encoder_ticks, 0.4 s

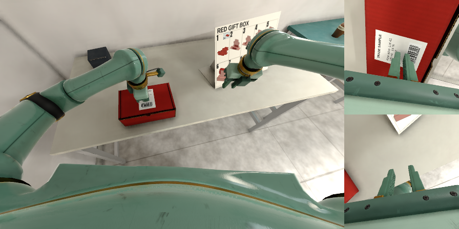R joints 95 53 -95 113 99 -91 88, 505 -236 153, 27 1 -96, 3 -100 -1, 30. L joints 62 32 -63 115 104 -134 42, 450 136 115, 18 3 -98, -96 -23 -18, 8. Torso joints 319. Base. Camera 139 2 536, 48 2 -88, 4 -100 0
3128,2648,970,3328,3173,1017,3047,30,2758,2415,1329,3359,3229,528,2525,8,319,0,0,2048

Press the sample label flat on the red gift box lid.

3128,2647,970,3328,3173,1017,3047,30,2730,2415,1316,3375,3191,543,2535,9,319,0,0,2048
